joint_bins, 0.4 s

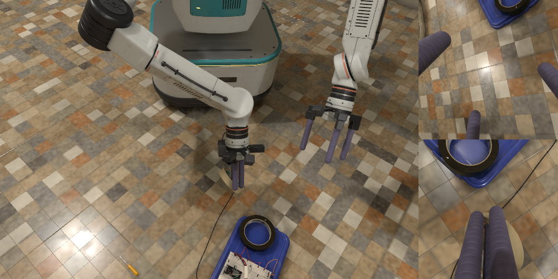R joints 96 14 58 97 37 68 22, 649 25 105, 52 2 -86, 74 -50 44, 10. L joints 143 12 -5 120 134 -22 -4, 634 263 226, 58 -23 -78, -68 -67 -31, 116. Torso joints 41. Camera 1142 -127 915, -64 8 -77, 7 100 4

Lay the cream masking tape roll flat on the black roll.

111 142 149 115 125 111 162 17 128 128 128 128 128 128 128 254 128
